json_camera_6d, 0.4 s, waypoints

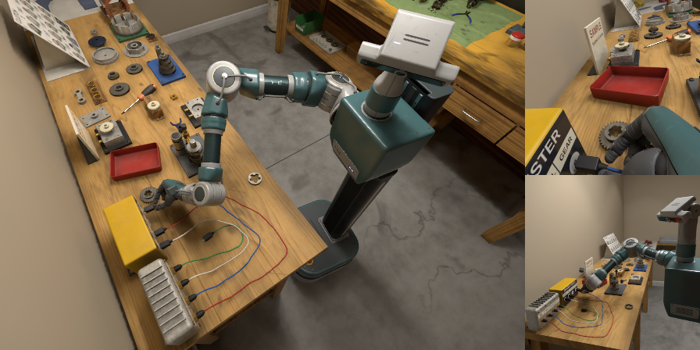R -338 94 872, -68 63 38, -45 -76 47, 0, tips 15 36 125, 16 60 125, 6 43 74, -10 40 66, -22 39 59. Base. Camera 849, 3 -53 -85
{"arm": {"position": [-0.338, 0.094, 0.872], "rotation": [-0.580, -0.150, -0.801, -0.447, -0.763, 0.467], "gripper": 0.000, "thumb": [0.015, 0.036, 0.125], "index": [0.016, 0.060, 0.125], "middle": [0.006, 0.043, 0.074], "ring": [-0.010, 0.040, 0.066], "little": [-0.022, 0.039, 0.059]}, "base": [0.000, 0.000, 0.000]}

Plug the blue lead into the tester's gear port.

{"arm": {"position": [-0.344, 0.094, 0.867], "rotation": [-0.580, -0.151, -0.800, -0.447, -0.763, 0.467], "gripper": 0.000, "thumb": [0.015, 0.042, 0.124], "index": [0.017, 0.055, 0.125], "middle": [0.006, 0.043, 0.074], "ring": [-0.010, 0.040, 0.066], "little": [-0.021, 0.039, 0.060]}, "base": [0.000, 0.000, 0.000]}
